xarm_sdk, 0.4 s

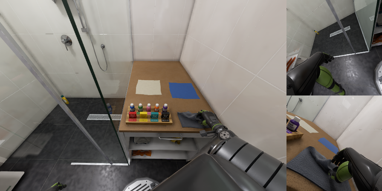R 260 -558 863, 45 -25 -86, 75 -41 51, 27, tips 15 26 124, 21 68 126, 4 68 125, -12 69 122, -28 70 109. L 280 321 724, -17 0 -99, -99 0 17, 96, tips 15 12 123, 21 -106 124, 4 -106 125, -13 -107 122, -28 -104 102. Base. Head -27 42. Camera 94 -37 1420, 66 -34 -67, -45 -89 0
right.set_servo_cartesian([260.0, -557.8, 863.4, 149.2, 0.2, 61.1])
right.set_gripper_position(239)
right.move_thumb(15.3, 26.0, 124.0)
right.move_index(21.1, 67.8, 125.6)
right.move_middle(4.1, 68.3, 125.2)
right.move_ring(-12.3, 68.7, 121.9)
right.move_little(-27.6, 70.3, 109.1)
left.set_servo_cartesian([280.1, 320.7, 723.8, 170.1, 0.2, -90.0])
left.set_gripper_position(850)
left.move_thumb(15.0, 12.0, 123.1)
left.move_index(21.1, -105.7, 124.2)
left.move_middle(4.0, -106.2, 125.3)
left.move_ring(-12.6, -106.9, 121.5)
left.move_little(-28.2, -104.4, 102.2)
base.move(0.0, 0.0, 0.0)
head.move(-27.0, 41.9)

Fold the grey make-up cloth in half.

right.set_servo_cartesian([275.7, -554.3, 894.0, 162.0, 0.4, 62.2])
right.set_gripper_position(270)
right.move_thumb(15.4, 23.9, 124.0)
right.move_index(21.1, 69.8, 125.6)
right.move_middle(4.1, 70.3, 125.2)
right.move_ring(-12.3, 70.6, 121.9)
right.move_little(-27.6, 72.2, 109.0)
left.set_servo_cartesian([279.9, 320.7, 724.1, 170.1, 0.3, -90.0])
base.move(0.1, -0.2, 0.0)
head.move(-27.1, 41.8)
